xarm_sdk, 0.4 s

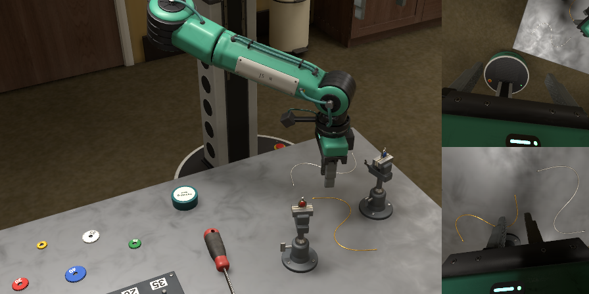R 707 -244 868, 0 -1 -100, -87 49 0, 32. L 578 -11 1153, 0 0 -100, 0 -100 0, 110. Camera 1438 -908 1668, -71 39 -59, 51 86 -5
right.set_servo_cartesian([707.4, -243.7, 867.7, -179.8, -0.5, -119.1])
right.set_gripper_position(244)
left.set_servo_cartesian([577.5, -11.0, 1152.7, -179.9, 0.1, 0.0])
left.set_gripper_position(850)

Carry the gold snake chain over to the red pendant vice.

right.set_servo_cartesian([707.3, -243.8, 831.7, -179.4, -0.5, -119.1])
right.set_gripper_position(139)
left.set_servo_cartesian([577.7, -11.1, 1152.7, -180.0, 0.1, 0.0])
